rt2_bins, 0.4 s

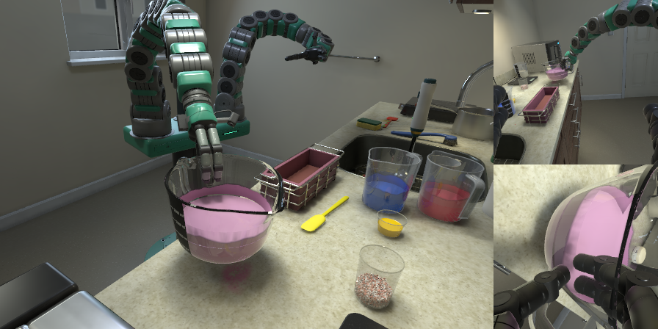R 829 -480 278, 63 -25 -74, 68 -27 68, 4, tips 0 -13 145, 12 8 146, -12 8 146. L 477 243 450, 33 -94 -7, -94 -32 -15, 126, tips 0 75 145, 12 -74 147, -12 -74 147. Camera 1279 -813 548, -66 63 -40, 67 74 5

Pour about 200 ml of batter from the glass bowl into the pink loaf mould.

0 114 134 162 128 128 128 255 128 128 128 128 128 128 128 128 128 128 128 128 128 128 128 0 128 128 128 128 128 128 128 128 128
